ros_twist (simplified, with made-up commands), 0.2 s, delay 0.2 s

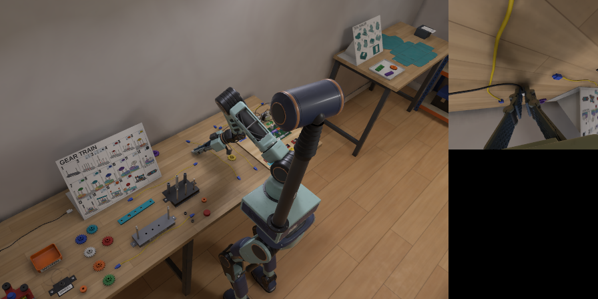R 577 17 22, 57 49 -67, -65 76 0, 8. Base. Camera -437 882 1384, 48 -52 -71, -66 -75 9

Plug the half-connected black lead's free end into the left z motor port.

twist: {linear: {x: 0.001, y: -0.010, z: 0.035}, angular: {x: 0.00, y: 0.00, z: 0.00}}
gripper: {position: 0.000}
cmd_vel: {linear: {x: 0.000, y: 0.000}, angular: {z: 0.00}}
